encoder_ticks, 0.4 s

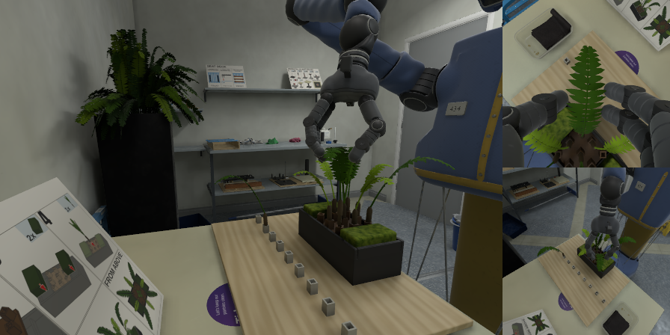R joints 126 18 -112 119 -52 2 -121, 698 117 1071, 34 28 -90, 68 -73 3, 41, tips 0 -33 176, 15 30 178, -15 30 178. Torso joints 630. Base. Camera 992 533 1132, -27 -94 -19, -96 28 -2
3480,2254,770,3396,1453,2068,670,41,0,-33,176,15,30,178,-15,30,178,630,0,0,2048

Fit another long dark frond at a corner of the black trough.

3473,2250,766,3400,1452,2054,671,26,0,-26,174,15,25,177,-15,24,177,630,0,0,2048
